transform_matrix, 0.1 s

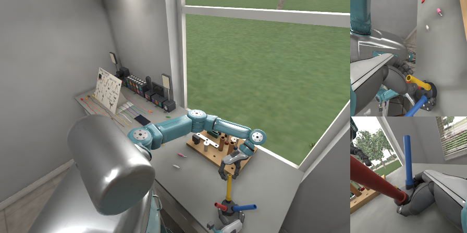R 458 156 17, -3 93 -36, 100 3 0, 60, tips 15 9 124, 24 85 126, 7 84 125. L 458 245 145, 1 -47 -88, 99 12 -6, 27, tips 15 -26 124, 24 -68 125, 7 -68 125. Base. Camera 286 -167 863, -11 75 -65, 99 9 -6
right matrix: -0.014 0.999 -0.029 0.458 0.365 0.032 0.931 0.156 0.931 0.002 -0.365 0.017; gripper: 0.060; thumb: 0.015 0.009 0.124; index: 0.024 0.085 0.126; middle: 0.007 0.084 0.125
left matrix: -0.136 0.991 0.010 0.458 0.875 0.124 -0.469 0.245 -0.466 -0.055 -0.883 0.145; gripper: 0.027; thumb: 0.015 -0.026 0.124; index: 0.024 -0.068 0.125; middle: 0.007 -0.068 0.125
base: 0.000 0.000 0.000

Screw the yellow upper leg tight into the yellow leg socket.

right gripper: 0.046; thumb: 0.016 0.028 0.122; index: 0.023 0.076 0.125; middle: 0.006 0.074 0.124
left matrix: -0.573 0.820 0.010 0.457 0.722 0.510 -0.468 0.245 -0.388 -0.261 -0.884 0.145; thumb: 0.016 -0.026 0.124
